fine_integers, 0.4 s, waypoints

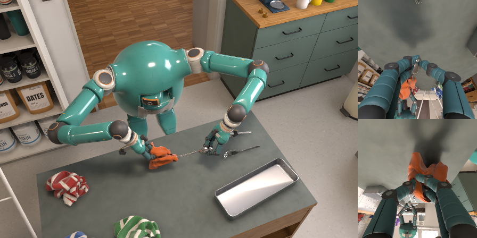R 481 -117 972, 5 47 -88, -100 0 -6, 0, tips 0 -7 146, 12 4 147, -12 2 146. L 533 124 965, -3 -43 -90, 100 -7 0, 0, tips 0 15 144, 12 0 145, -12 -1 147. Base. Camera 1253 -253 2101, -62 21 -76, 33 95 -1
48079,-11734,97233,-19411,19100,4305,0,0,-652,14614,1151,397,14662,-1152,229,14551,53332,12407,96549,20485,19098,-4682,0,0,1526,14391,1152,-21,14490,-1152,-144,14662,0,0,0

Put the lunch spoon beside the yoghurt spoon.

47930,-12276,97243,-19416,19123,4289,0,0,2744,12213,1152,-2318,12966,-1152,-2035,13152,53632,13569,96549,20484,19117,-4660,0,0,-1459,12602,1152,2180,13120,-1152,2316,13122,17,-2,0
